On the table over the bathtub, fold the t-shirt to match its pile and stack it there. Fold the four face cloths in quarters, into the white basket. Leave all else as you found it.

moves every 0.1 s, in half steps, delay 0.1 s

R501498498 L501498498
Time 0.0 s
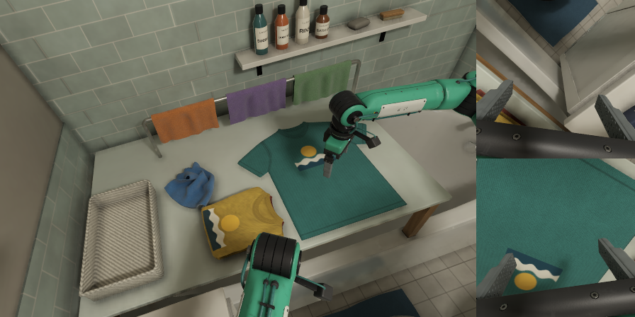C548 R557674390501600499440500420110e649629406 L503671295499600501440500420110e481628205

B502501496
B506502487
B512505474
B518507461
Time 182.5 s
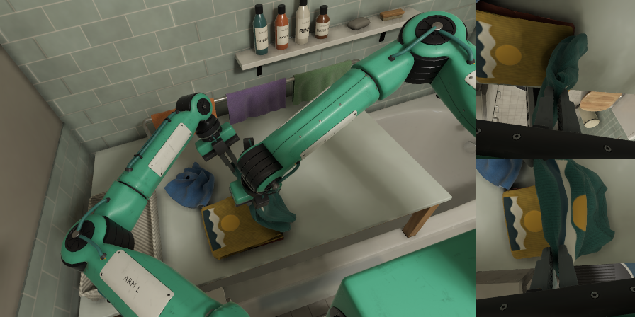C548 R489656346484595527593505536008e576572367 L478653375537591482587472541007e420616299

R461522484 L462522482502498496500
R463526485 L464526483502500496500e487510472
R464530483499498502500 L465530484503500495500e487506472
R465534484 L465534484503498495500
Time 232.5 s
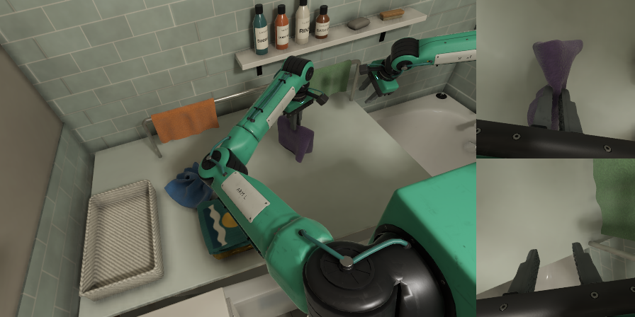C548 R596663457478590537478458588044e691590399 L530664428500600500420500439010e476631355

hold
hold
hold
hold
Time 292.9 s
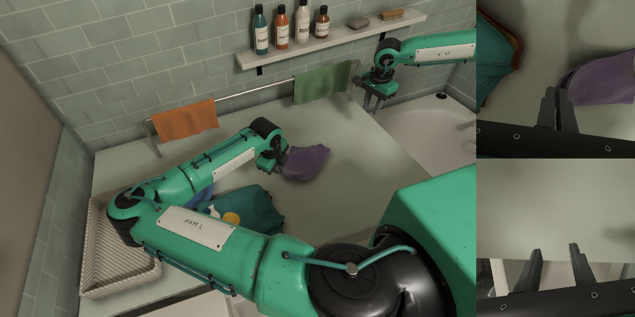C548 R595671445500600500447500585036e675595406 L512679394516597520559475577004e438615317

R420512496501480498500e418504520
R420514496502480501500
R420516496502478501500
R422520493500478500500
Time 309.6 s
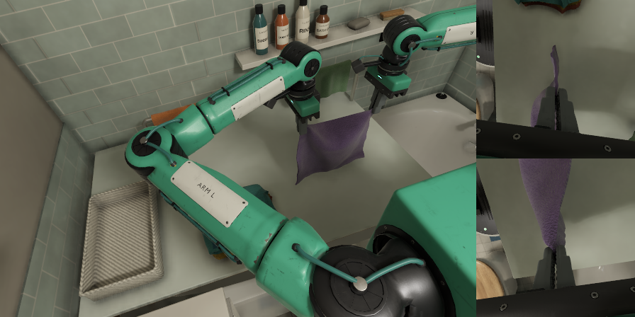C548 R583638406493600499470499595004e680577401 L529635391506600502470500595004e450595338

hold
hold
hold
hold
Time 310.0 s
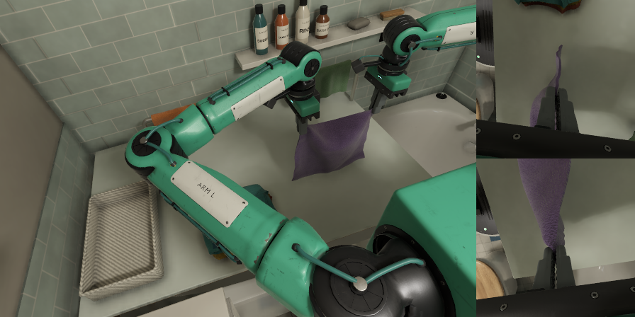C548 R583638406493600499470499595004e680577401 L529635391506600502470500595004e450595338

hold
R502500501 L498500499
R503500503 L496502500
R506502505 L494504499
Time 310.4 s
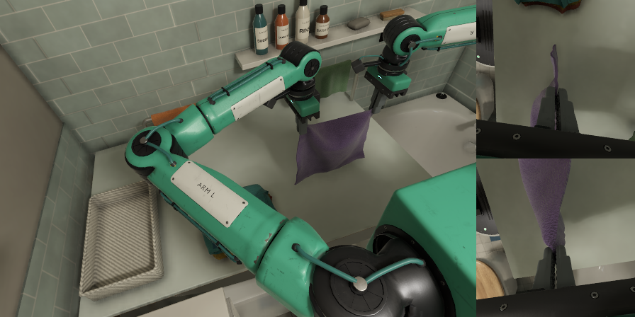C548 R583638407493600499470499595004e680578401 L529635392506600502470500595004e450595338

R508504506 L491504500
R506504505498502499500 L491504500
R503502503
L498500499
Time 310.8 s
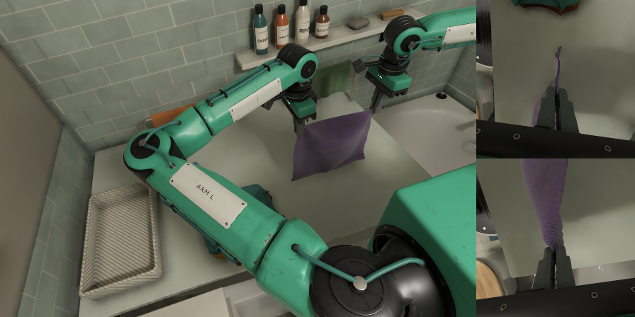C548 R585639409494600498471500596004e681579401 L527637392506600502470500595004e449596337

R501498498
hold
hold
hold
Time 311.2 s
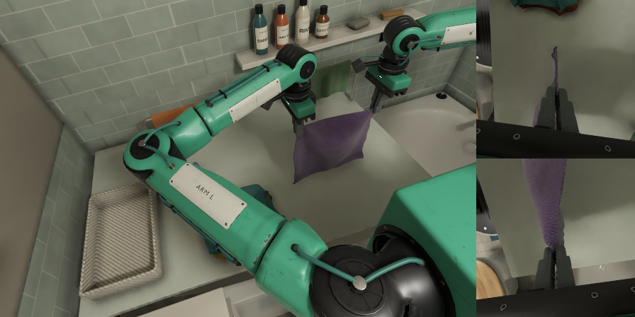C548 R585639409494600498471500596004e681579401 L527637392506600502470500595004e449596337

R501498498
hold
hold
hold
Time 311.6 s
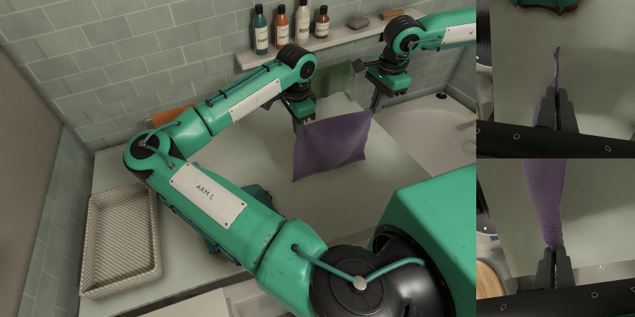C548 R585639409494600498471500596004e681579401 L527637392506600502470500595004e449596337

hold
hold
hold
hold
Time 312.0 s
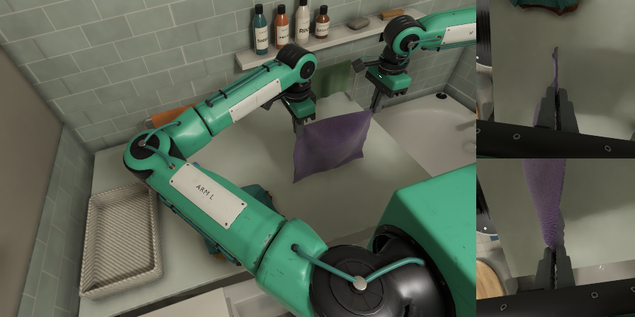C548 R585639409494600498471500596004e681579401 L527637392506600502470500595004e449596337

R500510504 L497510503501500498500
R499522513 L493522510
R496534522501500503500 L489534519
R495540531 L487542527e506514507
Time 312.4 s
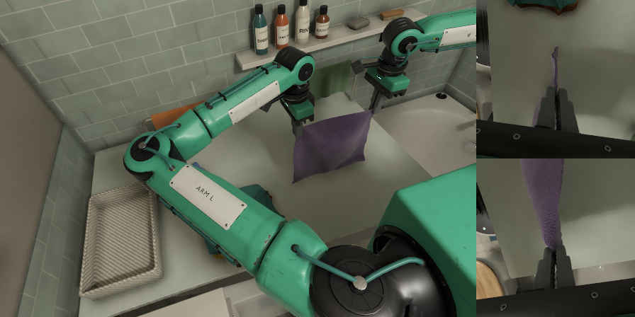C548 R584643411494600498471500596004e681581402 L526640394507600503471500596004e449599337

R493542534 L488544532e507516510
R491540533 L487540534
R489538534 L487540534
R488538536 L487538534
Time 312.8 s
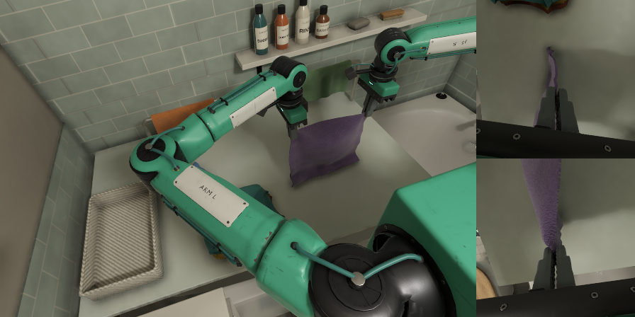C548 R583652419493600498471500596004e678586404 L523650402507600502471500596004e450602339

R487536538 L488538536
R487536538 L487538538
R487536538 L487536538
R489534539 L487534538
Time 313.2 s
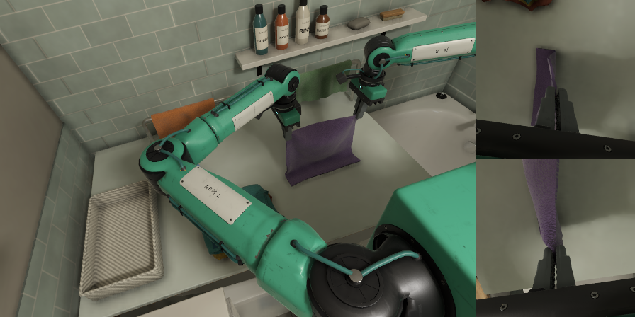C548 R580661427493600498471500596004e673591406 L520658410507600502471500596004e453607341

R488534541 L487534538
R488532541 L486534540
R488532541501500498500e465516508 L485532542
R487530542e463516509 L487530542e523512522
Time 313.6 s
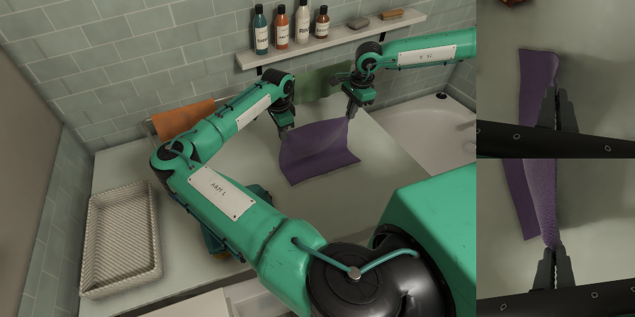C548 R577668437493600498470500596004e667595408 L517666419507600502471500596004e457611345

R484528543e464520507 L485530542e525510522
R485528542 L486528540e527512523
R490522531 L490524531e524512520
R494512522 L494514522
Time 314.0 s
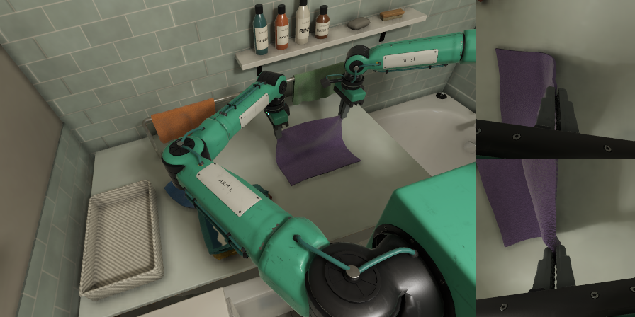C548 R574675446493600498470500595004e661599409 L514673429507600502471500596004e462613349

R498504510 L496504509
R500500500
hold
hold
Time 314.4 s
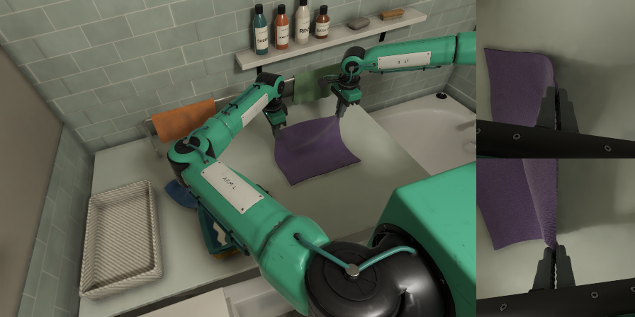C548 R574677448493600498470500595004e660599409 L514674431507600503471500596004e462613349

hold
hold
L502498501
hold
L501496498
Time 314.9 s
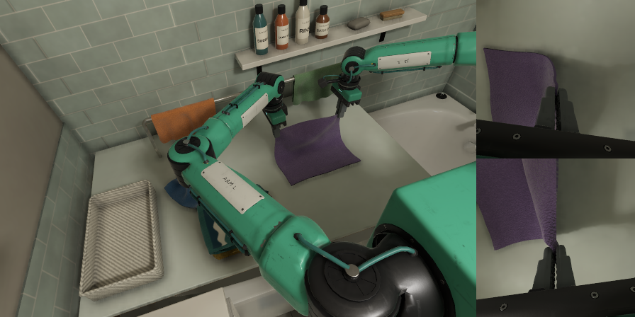C548 R574677448493600498470500596004e660599409 L514675431507600502470500596004e463613349

hold
hold
hold
R506498487505500503500 L503498488504498502500
R511500476509500504500 L509500476509498504500
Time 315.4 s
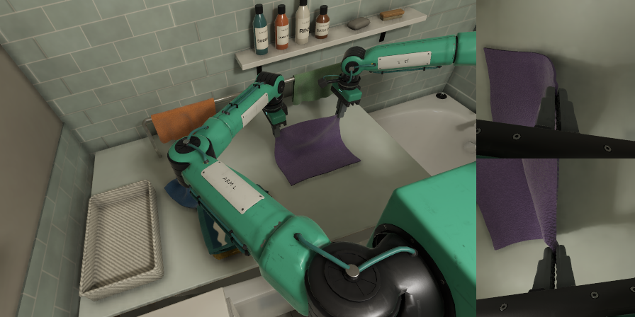C548 R574677448493600500470498595004e661599409 L514674431507600503470499595004e462613349

R519502464515502505500 L512500464515498505500
R522502457519502507500 L514502456519498507500
R521504455521502507500 L515506454521498507500
R520508456521502507500 L514508456521498507500
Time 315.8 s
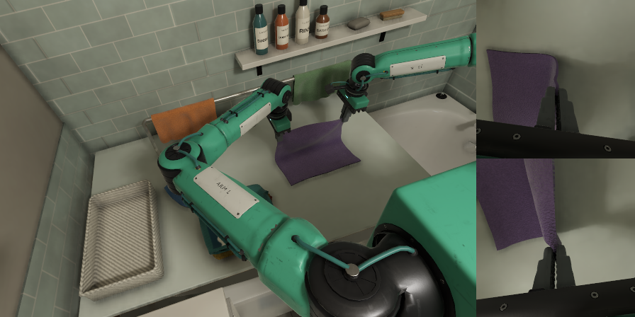C548 R578678439488598513472484595004e671597407 L517675422502599517469484594004e455614342

R519514458523502508500 L513514458521498507500
R519518458525502507500 L515518458523498508500
R518524460525502507500 L515522458524498509500e485512480
R515526463523502508500 L513524462525498507500e487514481
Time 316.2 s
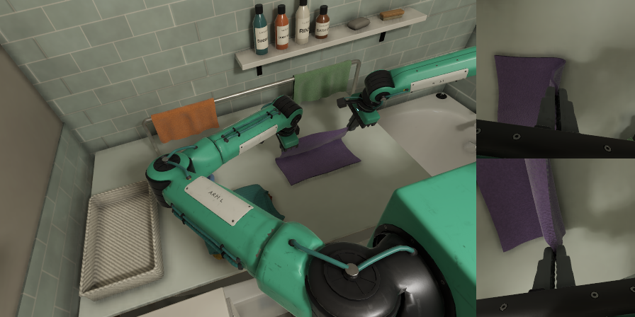C548 R581681432484595528474468591004e679599405 L519679415497595531469469590004e450616337

R515530463523500508500 L512530464523500506500
R514532465523500506500e511528494 L510532465521500507500e496516489
R513534466522502506500e506530496 L510532465521498507500e498532486
R513534466519502507500 L511532467519498507500
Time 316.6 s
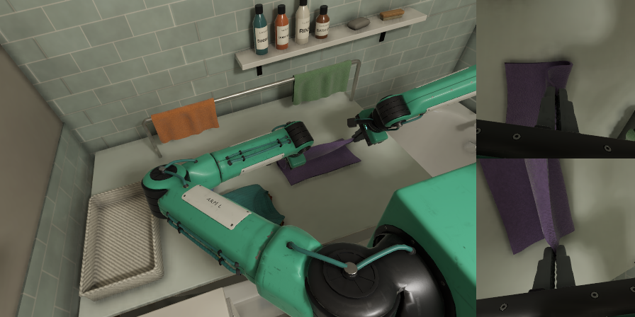C548 R584688424479587544477452585004e682605403 L522685407492588547471453583004e449620333

R512538468517502506500 L509538467517498506500
R511536472517502506500 L509536471517498506500
R510530478514500504500 L508530477514500504500
R508520484510500502500 L505520485509500504500
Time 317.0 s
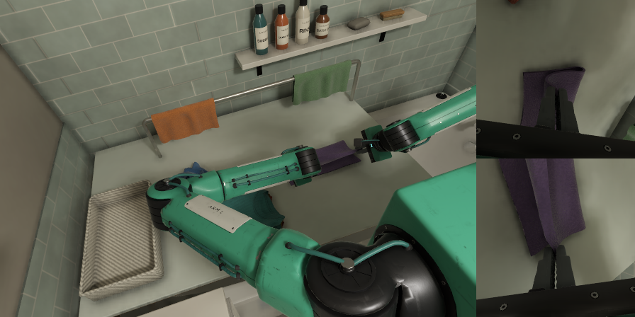C548 R587696418476580555480441578004e684614402 L524693401488581558472441576004e449629330

R503510493 L502510492
hold
hold
hold
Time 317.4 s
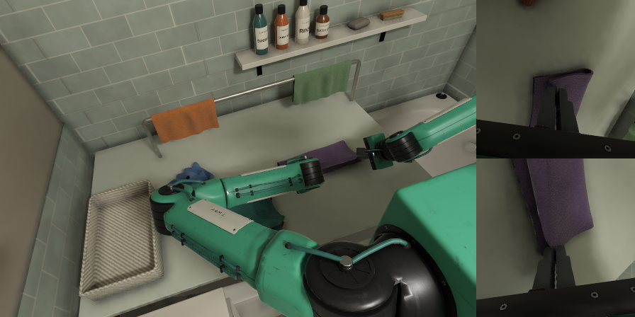C548 R587698417476579557481439577004e684616401 L524695400487579560472439574004e449630330

R497488505496500498500 L497488505496500498500
R495478515493500497500 L493478515493500497500
R491470524489500495500 L488470525488500497500
R488466530485500495500e484454510 L488468532485500495500
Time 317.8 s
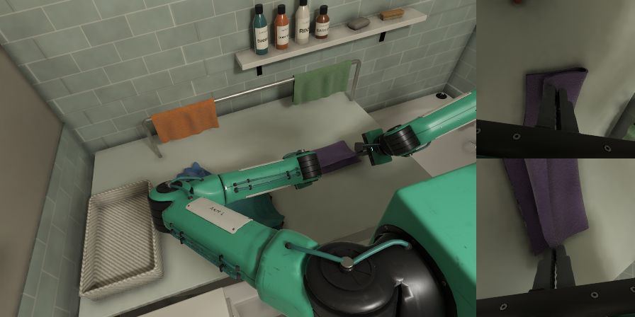C548 R586694420478582553479443580004e683612402 L523692403488582555472444578004e449627331

R487464534483498494500 L488466536483502494500
R488464536483498494500 L486466535483502494500e504462520
R487466538481500493500 L486466535485500495500e506464520
R486468540481500493500 L487468538483500494500
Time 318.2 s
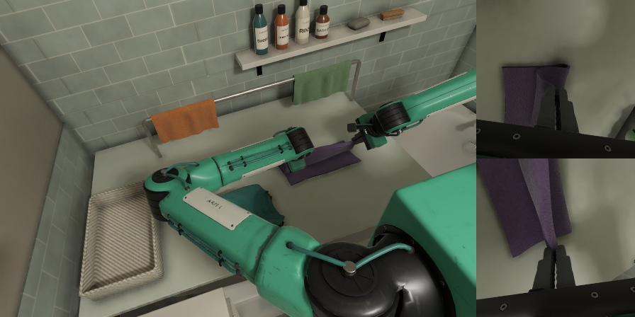C548 R583687428481589541477455586004e680602404 L520685411492589545470455584004e449619335

R488472541483498494500 L486474540483502494500
R485474542485498495500 L485474542485502495500
R485474542486500496500 L485476542486500496500
R486474544487500494500 L485476542486500496500
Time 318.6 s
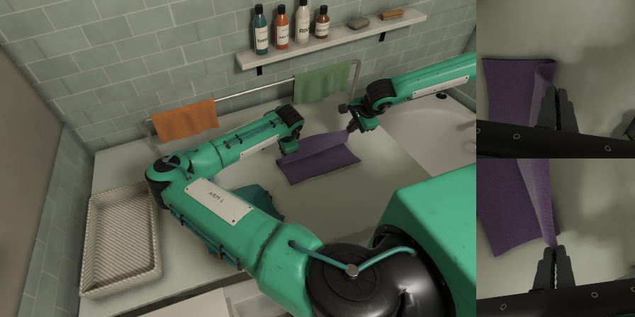C548 R580682438484594530475467591004e676598406 L517679421496594534469467589004e452615339

R487478542485498493500 L485476542485502495500
R487480538485498495500 L487480538485502495500
R493490519e478494505 L493492521
R501504498502500501500 L501502498504500502500
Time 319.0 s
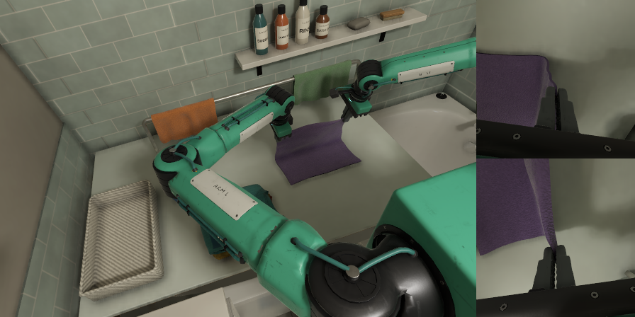C548 R578679446487597520473477593004e670596407 L515676429500597524470477592004e456613344

R509516476512502503500 L507516475512498503500
R513524462517502506500 L510524463517498506500e486512483
R515528458517500506500 L512530459517498506500e483512479
R515532458518500504500 L515532458517500506500
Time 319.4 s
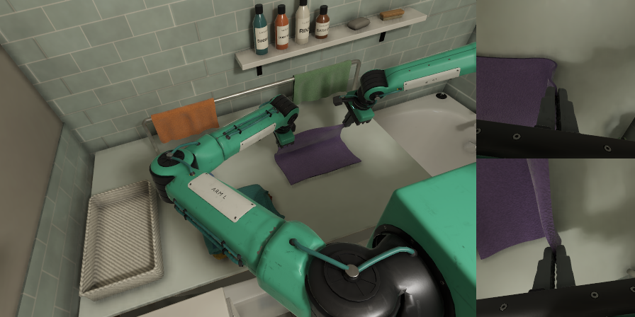C548 R580683439483594531474466590004e674597406 L517681422496594535469466589004e453615340

R514534460518502504500 L514532460517500506500
R514534460519502507500 L511530461519498507500
R513532462519502507500 L514532460519498507500
R515532463519502507500 L514532460519498507500
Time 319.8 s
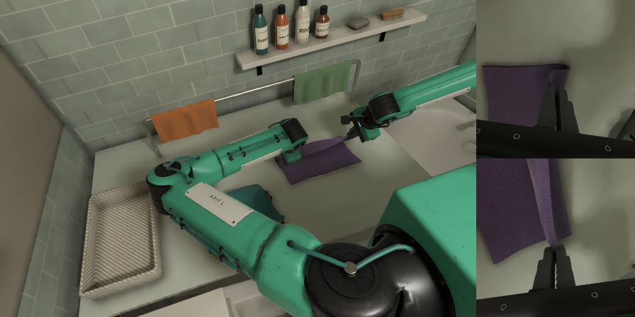C548 R582691431480588544477453585004e678604405 L520688414492588547471452583004e450620335

R516532461519502507500 L514532460517498506500
R513532458519500507500 L512532459517498506500
R513528458518500504500e504536495 L512528459517500506500
R514526460515502505500 L512526459515500505500
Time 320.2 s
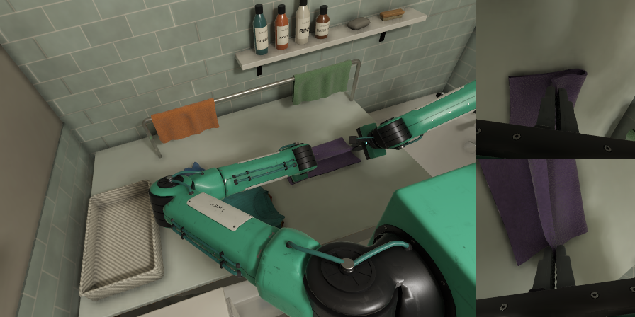C548 R585698423477580555480441578004e681612403 L522695406488581558472441576004e450628332

R511520467512502503500 L511518467512498503500
R509512476508500502500 L508512477509498504500
R504504486 L505504489
R503502495502500501500 L503502495
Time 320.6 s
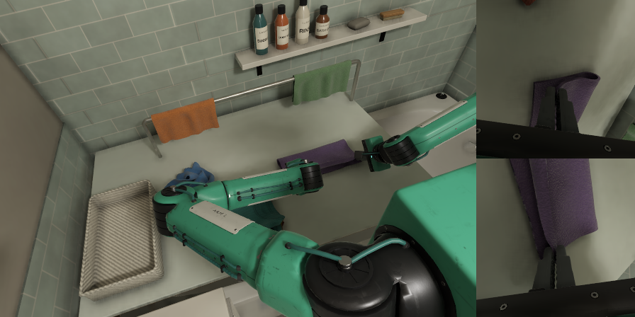C548 R587701417476576560481436574004e682617402 L524699401485576563473436571004e450633330

hold
R501498498
hold
hold
L498498499
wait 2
L499498497
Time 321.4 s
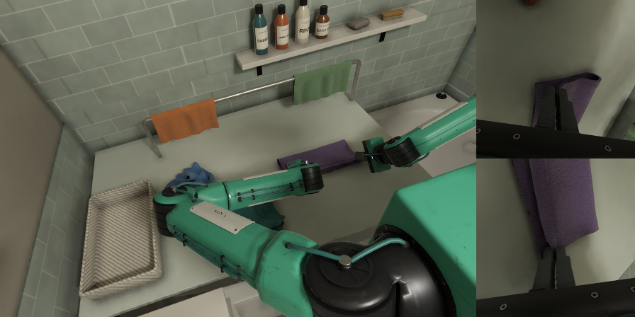C548 R587701417476576560481436574004e682617402 L524699401486576563473436572004e450633330

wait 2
R500500496502500501500 L501500494e499496502
R498502490e487494505 L502504492502500501500e499498502
R491506481503500503500e440438530 L505506489504500500500
R499506484504500502500e385378544 L507506485506500501500
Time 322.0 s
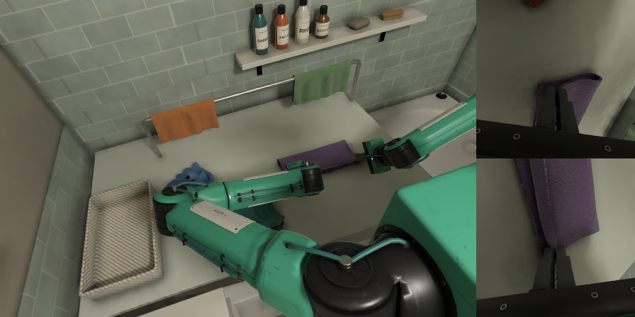C548 R586702415474575561482435574004e677613405 L524700400485576564473435571004e450633330

R503502493e368366534 L501504487
R507500499502502496500e381392516 L500502491
R507498499e423440504 L503500495
Re471482500
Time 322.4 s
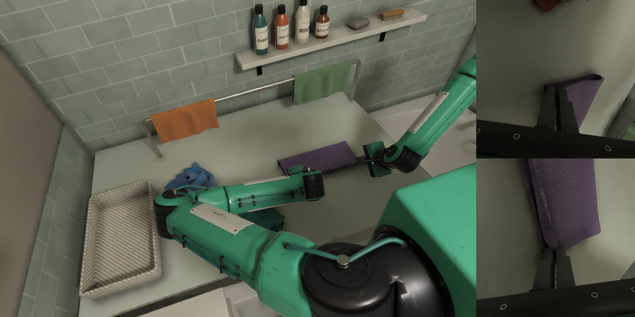C548 R587703414475575562482434573004e654591410 L524701398485574565473434570004e450634329

R504498500500502500500
hold
L501498498502500501500
hold
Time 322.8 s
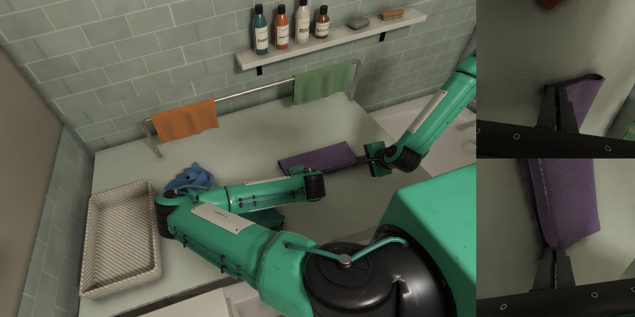C548 R587703415476575562482434573004e653590410 L525701398485574565473433570004e450634329

R501500498
hold
hold
hold
R501500498500500500512 L501498498500500500512
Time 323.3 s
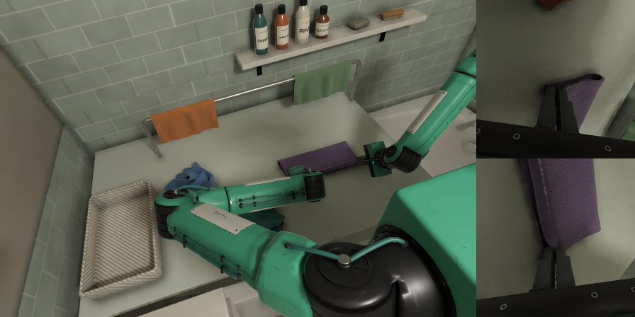C548 R587703415476575562482434573004e654590410 L525701398485574566473433569004e450634329

hold
hold
hold
hold
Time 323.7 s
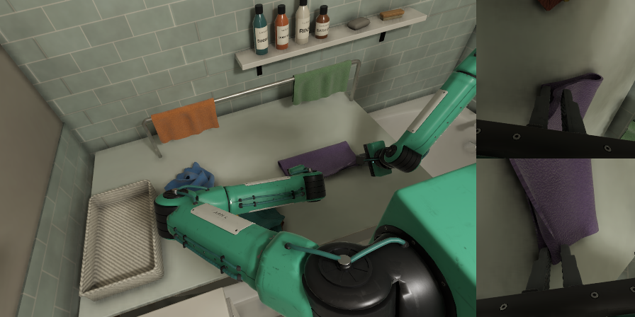C548 R587702415476574563482433572015e654590410 L525700398485574566473433569015e450634329

hold
R503500493 L503496495
R506492487 L502488490
R508484482 L503480484
R509478480e537512497 L505476480
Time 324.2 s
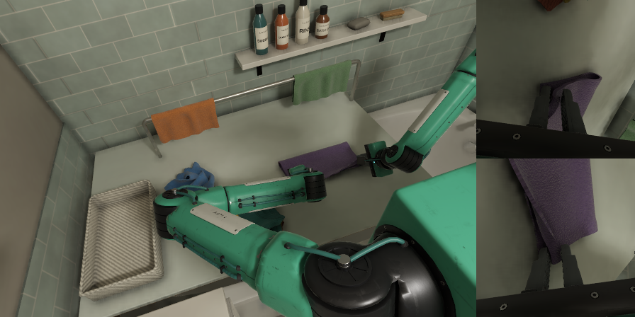C548 R588701413476575562482434573016e655589409 L525698396485574566473433569016e450634329

R508480484502500501500e547524498 L506480483
R508488488 L505486489
R503492495 L501492494
L499496497
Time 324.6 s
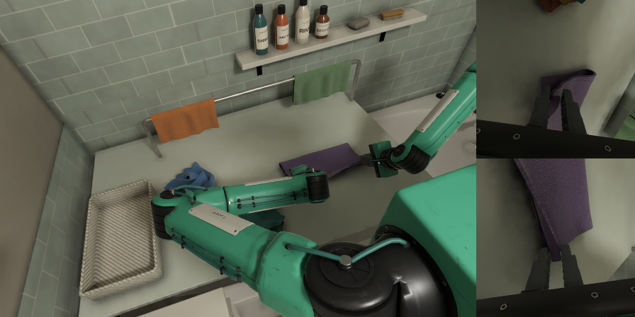C548 R589698411476574562482433572016e661592409 L526695394485574566473433569016e449633328

hold
hold
hold
hold
hold
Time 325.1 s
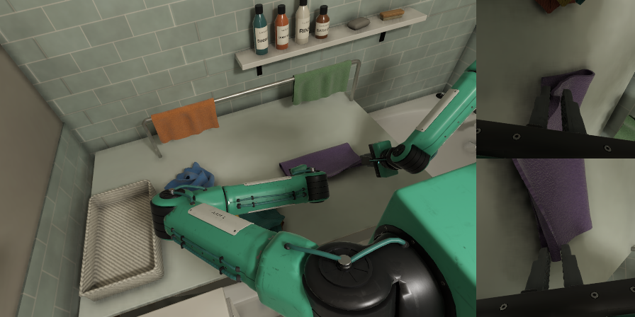C548 R589698411476574562482433572016e661592409 L526695394485574566473433569016e449633328

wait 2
R501498498500500500495 L503498499500500500495
hold
L501498498
hold
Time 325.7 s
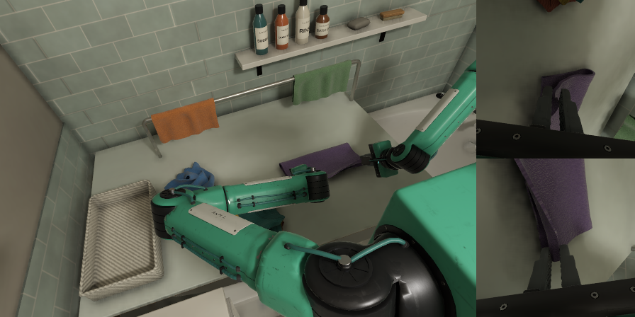C548 R589698411476574562482433572012e661592409 L526695394485574565473433569011e449633328

R501498498500500500496 L501498498500500500497
hold
hold
hold
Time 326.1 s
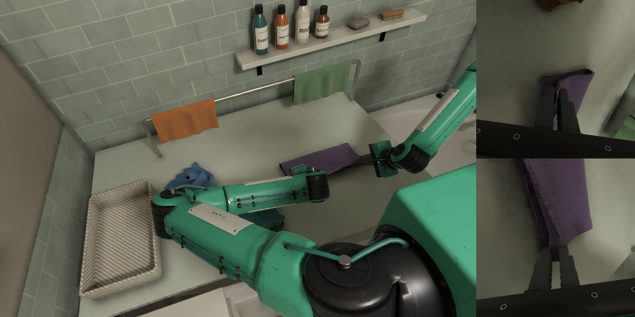C548 R589698411476574562482433573011e661592409 L526695394485574565473433570006e449633328

R501500498500500500495 L499500497500500500495
hold
R501498498502500501495
R501498498502500501495
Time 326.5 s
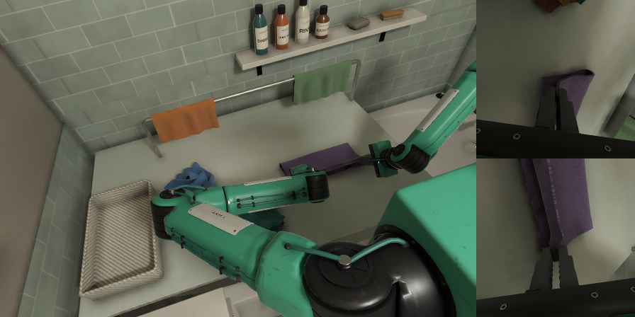C548 R589698411476574563483433572004e661592409 L526695394485574565473433570004e449633328

hold
hold
hold
R501498498500500500490
hold
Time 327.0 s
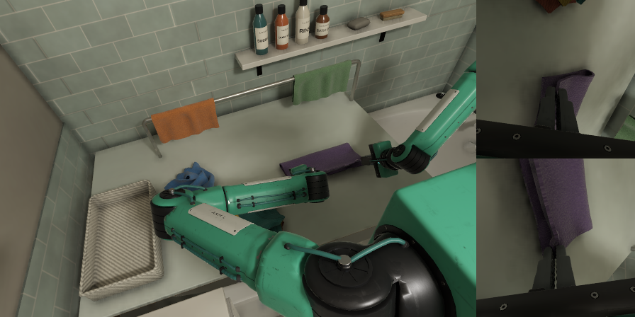C548 R589698411476574563483433572004e661592409 L526696394485574565473433570004e449633328

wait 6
R500496500
hold
R501498498
hold
